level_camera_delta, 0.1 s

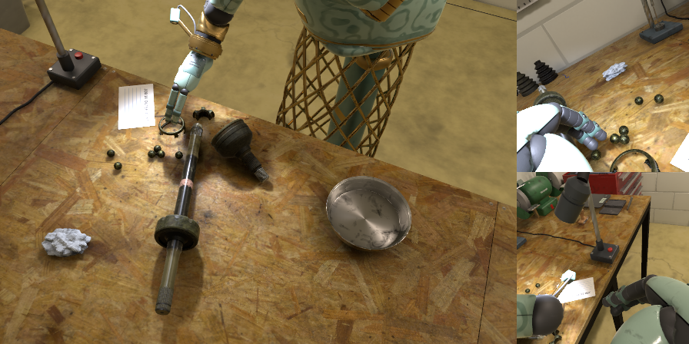R -4 440 802, 2 64 -77, -89 36 28, 81, tips 13 -10 103, 18 89 104, 3 90 105. L -145 647 613, -32 95 -4, 19 10 98, 68, tips 13 1 105, 18 -80 105, 3 -80 105. Camera 712, 2 82 57, 100 -3 0

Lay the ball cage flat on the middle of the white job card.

R499500500 L488524489500498500501t500500500i500500500m500500500
